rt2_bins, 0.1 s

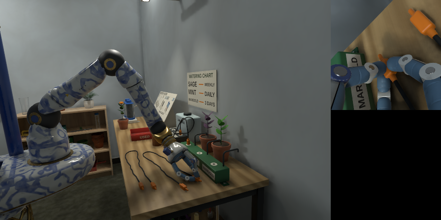R 483 -387 16, 11 -78 -62, -8 61 -79, 6, tips 0 -8 142, 12 3 145, -12 4 145. Base. Camera 37 -853 384, 57 81 -17, 81 -58 -5

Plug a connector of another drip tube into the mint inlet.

0 128 128 134 129 127 127 255 128 128 128 128 128 127 128 128 128 128 128 128
